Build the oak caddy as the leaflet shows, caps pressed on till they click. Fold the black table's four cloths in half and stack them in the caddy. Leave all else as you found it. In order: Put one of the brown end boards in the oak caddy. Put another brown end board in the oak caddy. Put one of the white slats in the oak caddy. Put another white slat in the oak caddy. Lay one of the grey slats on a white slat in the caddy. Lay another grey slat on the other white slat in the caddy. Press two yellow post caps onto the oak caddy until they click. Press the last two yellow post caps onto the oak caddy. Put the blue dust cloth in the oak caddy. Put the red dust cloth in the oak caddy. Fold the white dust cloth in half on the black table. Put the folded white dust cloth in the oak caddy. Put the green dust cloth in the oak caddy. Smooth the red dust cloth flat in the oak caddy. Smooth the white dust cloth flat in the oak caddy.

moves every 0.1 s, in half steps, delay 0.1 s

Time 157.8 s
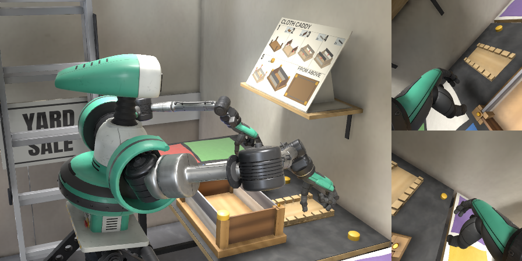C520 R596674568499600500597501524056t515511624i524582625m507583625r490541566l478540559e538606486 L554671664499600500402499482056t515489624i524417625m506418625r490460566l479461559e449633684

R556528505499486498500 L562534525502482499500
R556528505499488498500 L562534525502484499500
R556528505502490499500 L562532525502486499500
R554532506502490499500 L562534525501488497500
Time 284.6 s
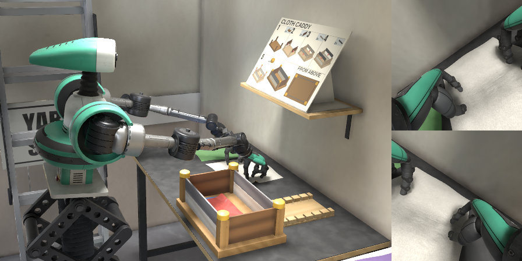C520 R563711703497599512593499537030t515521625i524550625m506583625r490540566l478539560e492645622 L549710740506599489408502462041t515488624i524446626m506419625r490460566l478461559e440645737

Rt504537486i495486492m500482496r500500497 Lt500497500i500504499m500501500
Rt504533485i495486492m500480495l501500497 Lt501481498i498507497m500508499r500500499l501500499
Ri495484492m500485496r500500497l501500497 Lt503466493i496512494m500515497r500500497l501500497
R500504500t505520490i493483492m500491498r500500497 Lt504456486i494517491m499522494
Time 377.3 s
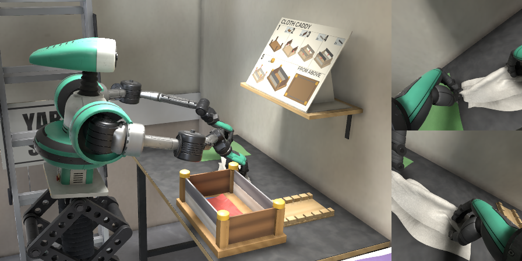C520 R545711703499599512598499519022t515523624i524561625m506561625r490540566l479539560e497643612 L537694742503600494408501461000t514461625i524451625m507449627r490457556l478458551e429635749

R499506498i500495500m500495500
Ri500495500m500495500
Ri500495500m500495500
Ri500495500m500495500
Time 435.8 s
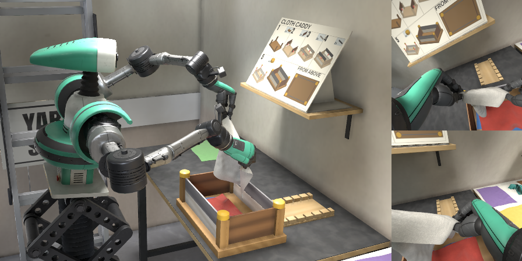C520 R542653609510580559599501483000t516540625i525549625m506550625r490543556l478542551e458623519 L528624636507599489420499440000t513460625i524451625m507449627r490457556l478458551e452589693

R503482485491488500500 L495502496500506500500
R503484485491490500500 L495502496501506502500
R501484486489488501500 L496502497501508502500
R501482486489488501500 L496502497500508500500
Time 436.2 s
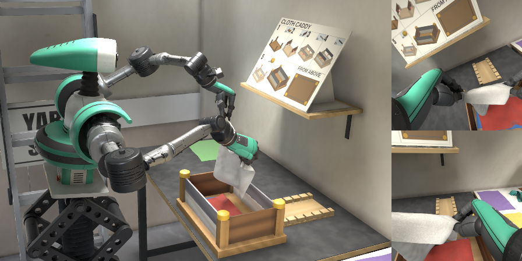C520 R543650605505584554600500491000t516540625i525549625m506550625r490543556l478542551e458623519 L527624635507599489418499443000t513460625i524451625m507449627r490457556l478458551e452589694

R499480487491488500500 L496502497500506500500
R499480487491488500500 L496502497502506499500
R499482487489488501500t505542476 L496502497502506499500
R499482487488486500500 L496504497501506502500
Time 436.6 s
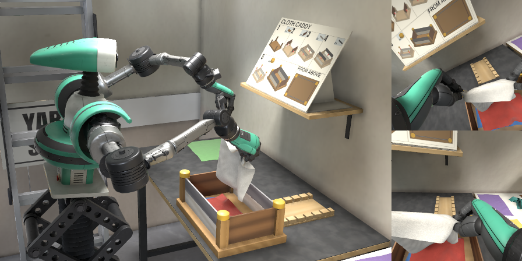C520 R543646602500588548600500501000t516540625i525549625m506550625r490543556l478542551e459623519 L527625635506599490415500448000t513460625i524451625m507449627r490457556l478458551e452589695

R500480488488486500500 L495504496501506502500
R500478488488486500500 L495502496500506500500
R499480489487486498500 L495502496500506500500
R497480490487486498500 L496504497500506500500
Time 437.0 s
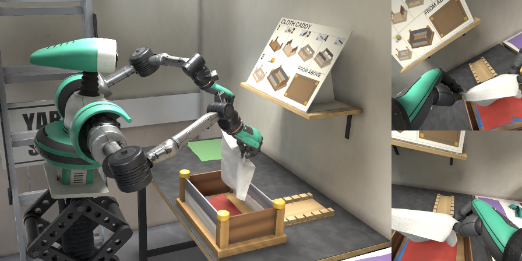C520 R543642599495592539599500511000t516540625i525549625m506550625r490543556l478542551e461623520 L526626634505599490412500452000t513460625i524451625m507449627r490457556l478458551e452589696

R497480490487486498500 L495504496501506502500
R497480490487484498500 L494502497501506502500
R497478490486484499500 L494502497500506500500
R496478493485484497500 L494504497500506500500
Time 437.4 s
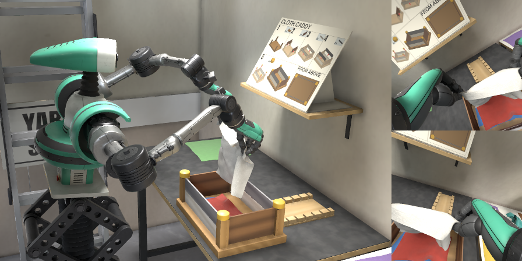C520 R542638596493595530598500522000t516540625i525549625m506549625r490543556l478542551e463623521 L525626633504599490410499456000t513460625i524451625m507449627r490457556l478458551e452590697

R494478494485482494500 L493504495503506501500e497494499
R496480493486484496500 L494504494
R494482494489486497500 L494504494500504500500
R496488497491488496500 L496504497500504500500
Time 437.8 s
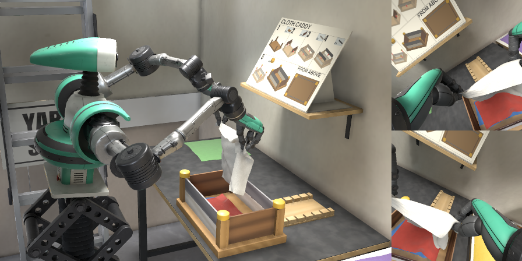C520 R541634594493598518594500534000t516540625i525549625m506549625r490543556l478542551e466622523 L524627632504600491409500459000t513460625i524451625m507449627r490457556l478458551e451589697

R499492498494492497500 L498500501
R500494500 L497500499
hold
hold
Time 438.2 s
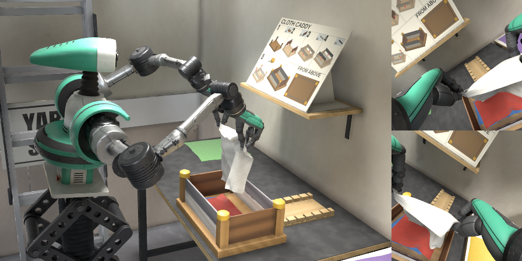C520 R541632593494599513592500539000t516540625i525549625m506549625r490543556l478542551e467622523 L523628632504600491408500461000t513460625i524451625m507449627r490457556l478458551e452589698

hold
R498500501
hold
hold
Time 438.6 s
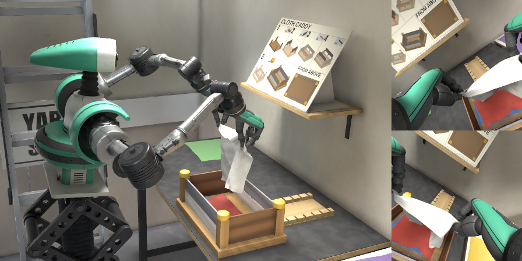C520 R541632593494599513592500539000t516540625i525549625m506549625r490543556l478542551e467622523 L523628631504600491408500461000t513460625i524451625m507449627r490457556l478458551e452589698

hold
hold
hold
hold
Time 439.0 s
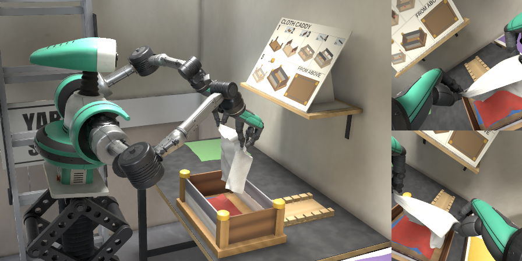C520 R541632593494599513592500539000t516540625i525549625m506549625r490543556l478542551e467622523 L523628631504600491408500461000t513460625i524451625m507449627r490457556l478458551e452589698

hold
hold
hold
hold
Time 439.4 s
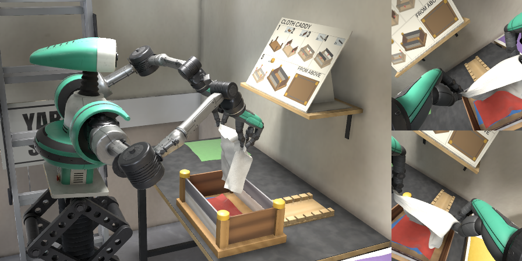C520 R541632593494599513592500539000t516540625i525549625m506549625r490543556l478542551e467622523 L523628631504600491408500461000t513460625i524451625m507449627r490457556l478458551e452589698

hold
hold
hold
hold
hold
